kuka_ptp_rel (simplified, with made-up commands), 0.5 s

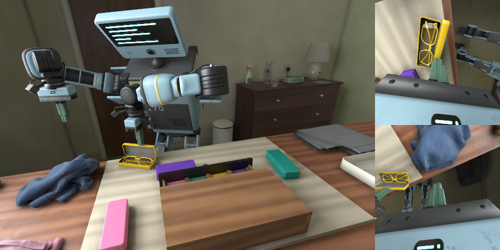R joints 152 55 -101 109 -68 98 42, 460 -278 1038, 0 0 -100, 20 -98 0, 0. L joints 135 10 -98 110 -79 80 6, 378 -27 905, 0 0 -100, -100 5 0, 0. Torso joints 352. Base. Camera 1032 321 1277, -90 -19 -39, -19 98 -5

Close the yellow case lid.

R: PTP_REL {A1 0.08, A2 -0.01, A3 0.05, A4 0.11, A5 0.06, A6 0.03, A7 0.13}
R: GRIP(0.3)
L: PTP_REL {A1 -1.31, A2 -0.17, A3 -0.49, A4 -6.20, A5 -0.48, A6 0.73, A7 -5.88}
